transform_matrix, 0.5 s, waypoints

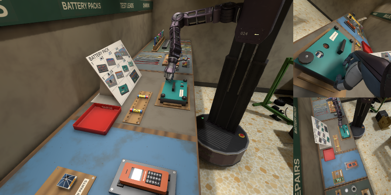R 443 -300 846, 0 -1 -100, 95 31 0, 18, tips 15 18 91, 14 61 91, 5 36 62, -8 34 55, -18 33 50. Base. Camera 1176 149 1266, -62 -57 -54, -67 74 -1
matrix: -0.309 0.951 0.000 0.443 0.951 0.309 -0.006 -0.300 -0.006 -0.002 -1.000 0.846; gripper: 0.018; thumb: 0.015 0.018 0.091; index: 0.014 0.061 0.091; middle: 0.005 0.036 0.062; ring: -0.008 0.034 0.055; little: -0.018 0.033 0.050
base: 0.000 0.000 0.000

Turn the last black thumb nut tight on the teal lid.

matrix: -0.297 0.955 -0.002 0.455 0.955 0.297 0.005 -0.342 0.005 -0.001 -1.000 0.844; gripper: 0.016; thumb: 0.014 0.019 0.091; ring: -0.008 0.034 0.056
base: 0.000 0.000 -0.001
